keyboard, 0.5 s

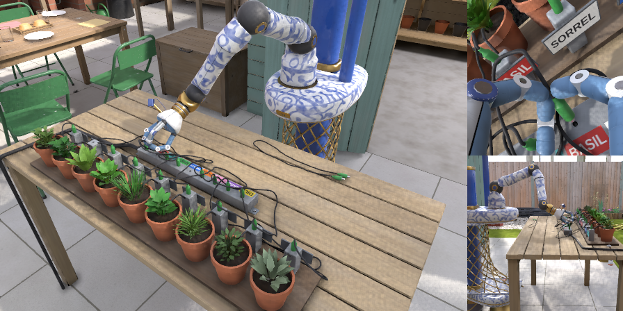R -293 648 958, -62 46 -63, -3 80 60, 2, tips 0 -4 133, 12 8 132, -7 5 132. Base. Camera 736, -1 58 81, 100 1 0

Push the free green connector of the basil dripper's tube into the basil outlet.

> d2 f10 x2
